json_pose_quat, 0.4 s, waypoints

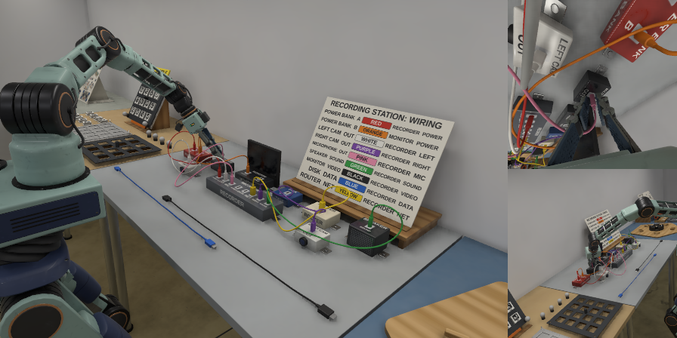R 651 269 67, 41 -40 -82, 70 71 0, 18. Base. Camera -103 -822 533, 61 70 -37, 76 -64 3
{"arm": {"position": [0.651, 0.269, 0.067], "rotation": [0.278, 0.364, 0.882, -0.113], "gripper": 0.018}, "base": [0.000, 0.000, 0.000]}

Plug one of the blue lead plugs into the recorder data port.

{"arm": {"position": [0.647, 0.273, 0.075], "rotation": [0.278, 0.363, 0.882, -0.113]}}
